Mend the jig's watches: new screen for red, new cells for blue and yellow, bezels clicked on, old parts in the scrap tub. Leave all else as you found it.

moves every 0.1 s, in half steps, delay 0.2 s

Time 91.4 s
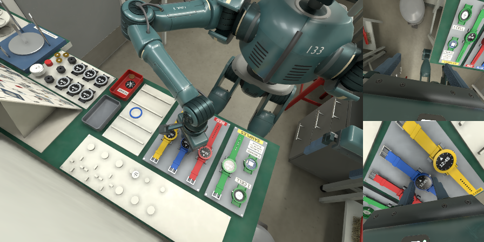C562 R518655307500600500454500589045e475587368 L606616283501600500414501550110e677585278

R500486500
R498474502500500500509
R485468509
R466468519
R445478533
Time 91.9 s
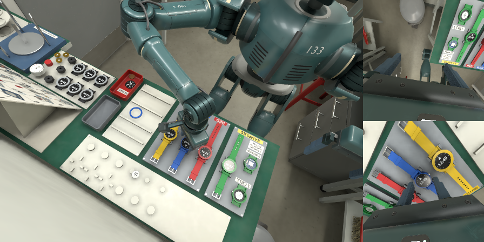C562 R517651308500600500454500589054e475586368 L606616283501600500414501550110e677585278

R430488544
R417496551e475500578
R409498556
R407500558502500500500
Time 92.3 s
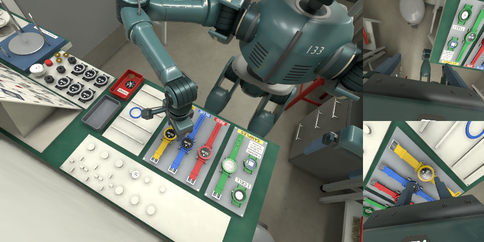C562 R504647315500600499454501589054e470585380 L606616283501600500414501550110e677585278

R407502558
R411506554
R419510549
R436522539
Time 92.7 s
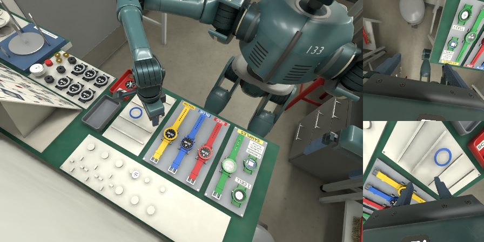C562 R484647328500600500454500589054e466587399 L606616283501600500414501550110e677585278

R453532528
R473534516
R487530509
R496520502
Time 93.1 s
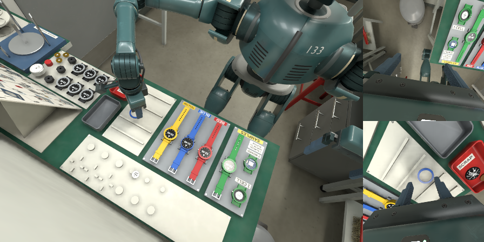C562 R471652336500600500454500589054e466591410 L606616283501600500414501550110e677585278

R500512500
hold
hold
hold
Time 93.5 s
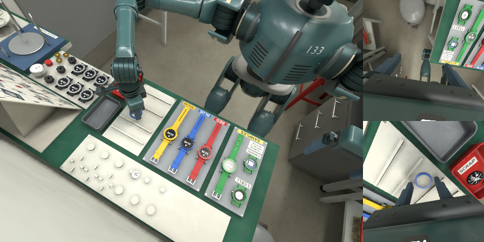C562 R470656336500600500454500589054e466592411 L606616283501600500414501550110e677585278

R500506500
R502514500
R502514500
R500510500
hold
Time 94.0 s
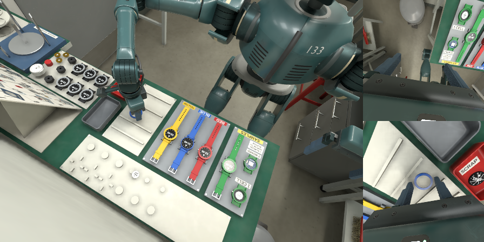C562 R470658336500600500454500589054e466593411 L606616283501600500414501550110e677585278

R500502500500500500489
hold
hold
hold
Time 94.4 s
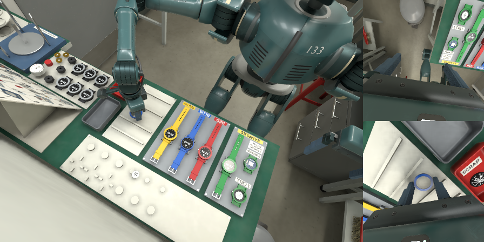C562 R470659336500600500454500589048e466593410 L606616283501600500414501550110e677584278

R500498500500500500495e500494498
R500482500e500490498
R502462498500502500500e502484504
R513454493500510500500
R530452483500520500500
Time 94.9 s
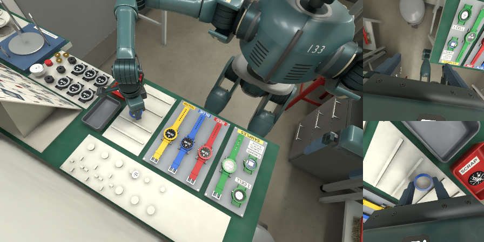C562 R470656336500600500454500589047e466592410 L606616283501600500414501550110e677584278

R555462467500530500500
R572478454500536500500
R583492447500540500500
R589498446500544500500
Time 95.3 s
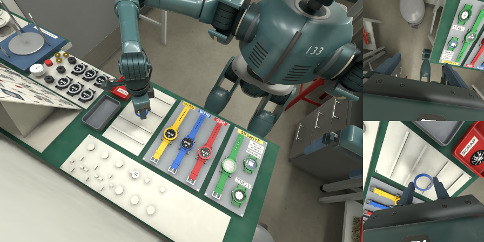C562 R479647331499600500471500596047e466588406 L606616283501600500414501550110e677585278

R589500446498546500500
R589500446498544500500e519482417
R585502447498544500500e523482420
R579504449498544500500e527486424
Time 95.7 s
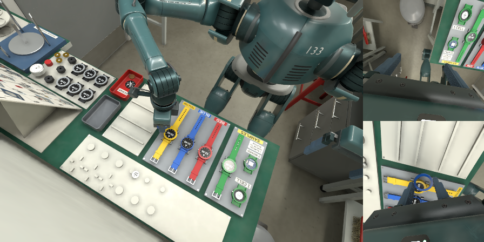C562 R498647319500600500504500600047e467586390 L606616283501600500414501550110e677585278

R566510460500542500500
R553516469500538500500
R534520479498528500500
R517522489498520500500
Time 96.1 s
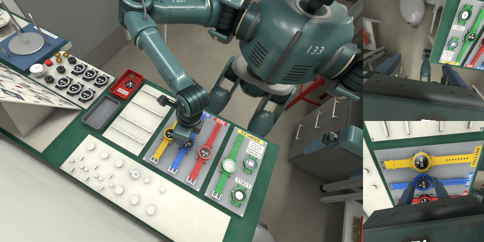C562 R514648309499600501535499594047e473582372 L606616283501600500414501550110e677585278

R506518497
R500512498
R500504500500500500500
R500500500
